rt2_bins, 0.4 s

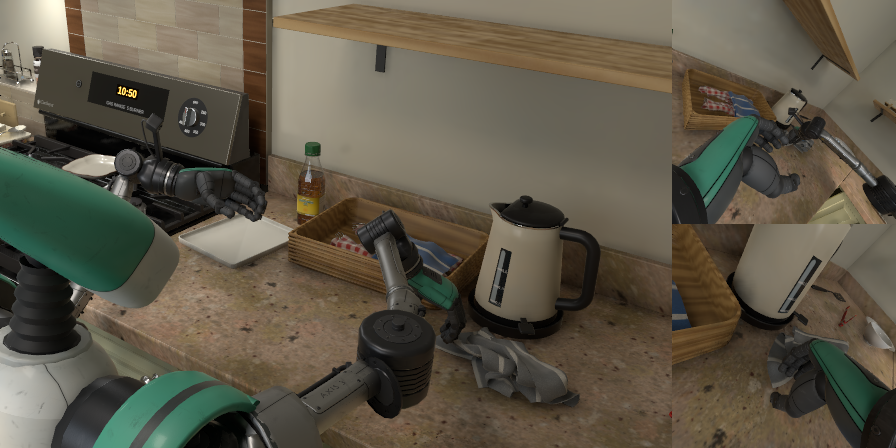R 697 -180 944, 3 3 -100, 52 -85 -1, 32, tips 15 23 125, 21 70 125, 4 70 125, -12 71 122, -28 73 110. L 550 125 1146, -25 -93 -27, -97 25 1, 49, tips 15 -15 124, 21 -79 125, 4 -79 126, -13 -79 121, -27 -81 110. Base. Camera -314 -604 1638, 77 48 -42, 55 -84 4

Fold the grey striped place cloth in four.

0 131 122 130 125 126 136 169 128 128 128 128 128 128 128 128 128 128 128 128 128 128 128 128 128 128 128 128 128 124 128 128 128 128 128 128 128 128 128 128 128 128 128 128 128 128 128 128
